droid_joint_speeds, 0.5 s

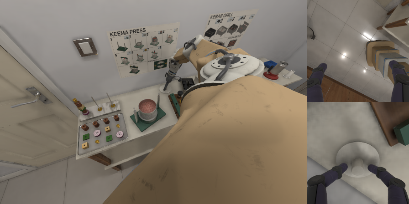R joints 66 64 -121 42 -29 31 -11, 334 -665 29, 20 4 -98, -19 98 0, 42, tips 0 -30 146, 0 29 146. L joints -23 140 16 110 -56 36 -130, 346 417 345, 0 0 -100, 0 -100 0, 126, tips 0 75 146, 0 -74 147. Torso joints 647. Base. Head -56 52. Camera 57 -64 660, 34 -51 -79, -83 -56 0

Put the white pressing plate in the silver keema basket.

[0.00, 0.00, 0.00, 0.00, 0.00, 0.00, 0.00, 0.94, 0.000, 0.028, 0.001, 0.000, -0.026, -0.001, 0.00, 0.00, 0.00, 0.00, 0.00, 0.00, 0.00, 0.00, 0.000, 0.000, 0.000, 0.000, 0.000, 0.000, 0.000, 0.000, 0.000, 0.000, 0.00, 0.00]
